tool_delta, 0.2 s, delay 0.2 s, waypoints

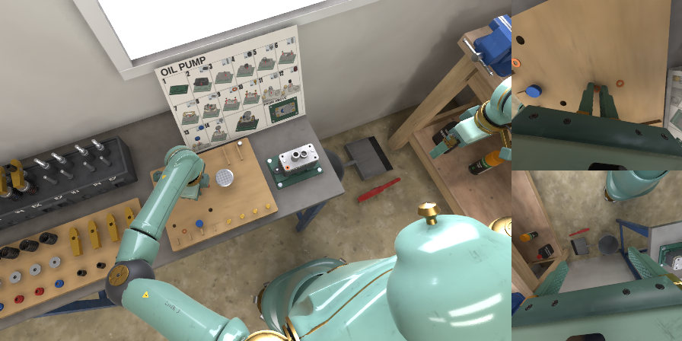R 502 718 336, 0 100 0, -93 0 -38, 110. L -181 921 284, 0 100 0, 15 0 99, 12. Base. Camera 953, 0 94 35, 100 0 0

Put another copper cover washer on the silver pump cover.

R500501500 L490501470500501500496 B500500500
